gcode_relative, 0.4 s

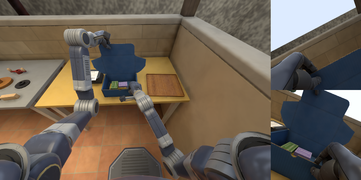R 524 22 81, 43 31 -85, 89 0 45, 0, tips 16 40 123, 17 52 124, 6 45 63, -10 42 56, -22 42 51. L 688 138 317, 46 -24 -86, -88 1 -47, 0, tips 15 -41 124, 18 -54 125, 4 -52 125, -13 -51 123, -29 -55 109. Base. Head -2 50. Camera 110 -2 582, 63 -3 -77, -4 -100 0

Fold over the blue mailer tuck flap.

T1 G91 G1 X0.0 Y0.0 Z0.0 A0.0 B0.0 C0.0 S0.2
T2 G91 G1 X-0.9 Y-0.5 Z-7.7 A0.1 B-15.9 C0.0 S0.0
